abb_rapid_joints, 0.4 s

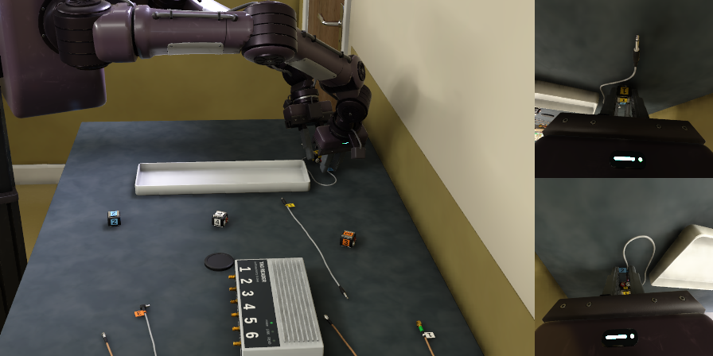R joints 93 26 -127 62 -37 34 56, 624 -146 18, 4 43 -90, -100 10 0, 17. L joints 85 -3 -131 37 -20 48 69, 631 -76 19, -6 -57 -82, 100 -10 -1, 24. Torso joints 760. Base. Camera -206 -1400 734, 42 79 -45, 89 -46 2
T_ROB_R: MoveAbsJ [92.6,26.2,-126.7,62.1,-36.7,34.0,55.6], vmax, fine, tool0;
T_ROB_R: g_MoveTo 16.7;
T_ROB_L: MoveAbsJ [84.7,-3.4,-131.5,37.1,-20.4,48.1,68.9], vmax, fine, tool0;
T_ROB_L: g_MoveTo 24.2;
Set_torso [760.4];
Set_base [0.0,0.0,0.0];

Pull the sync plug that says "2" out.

T_ROB_R: MoveAbsJ [92.7,26.7,-126.9,62.1,-36.8,34.2,55.1], vmax, fine, tool0;
T_ROB_R: g_MoveTo 0.4;
T_ROB_L: g_MoveTo 0.0;
Set_base [0.1,0.0,0.0];
